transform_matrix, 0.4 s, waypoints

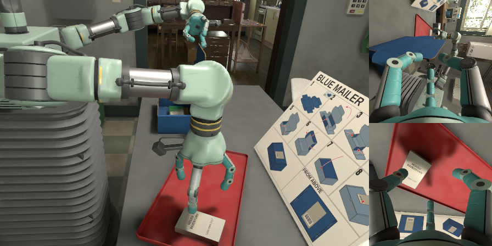R 562 -465 914, 0 1 -100, 36 93 1, 100, tips 0 -58 147, 50 28 147, -50 29 147. L 628 142 1122, 1 -93 -38, 49 -33 81, 38, tips 0 27 147, 23 -14 146, -23 -13 147. Base. Camera 478 -897 1308, 9 88 -47, 100 -8 4
right matrix: -0.932 0.361 -0.004 0.562 0.361 0.932 0.009 -0.465 0.007 0.007 -1.000 0.914; gripper: 0.100; thumb: 0.000 -0.058 0.147; index: 0.050 0.028 0.147; middle: -0.050 0.029 0.147
left matrix: 0.871 0.492 0.007 0.628 0.191 -0.326 -0.926 0.142 -0.453 0.807 -0.378 1.122; gripper: 0.038; thumb: 0.000 0.027 0.147; index: 0.023 -0.014 0.146; middle: -0.023 -0.013 0.147
base: 0.000 0.000 0.000

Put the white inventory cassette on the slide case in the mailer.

right matrix: -0.901 0.434 0.001 0.566 0.434 0.901 0.000 -0.509 -0.001 0.000 -1.000 0.909; index: 0.051 0.029 0.147
left matrix: 0.871 0.491 0.006 0.628 0.190 -0.325 -0.926 0.141 -0.453 0.808 -0.377 1.122; thumb: 0.000 0.027 0.146; index: 0.024 -0.014 0.146; middle: -0.023 -0.014 0.146
